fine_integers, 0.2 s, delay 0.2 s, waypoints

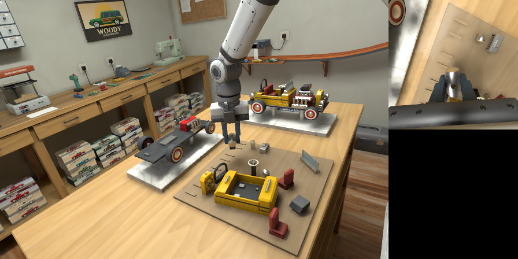R 563 -136 91, 0 0 -100, -86 -50 0, 25. Camera 213 403 451, 62 -66 -43, -77 -62 -15
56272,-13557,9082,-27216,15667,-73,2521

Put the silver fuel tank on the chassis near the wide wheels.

60368,-9793,12157,-28751,12459,24,110
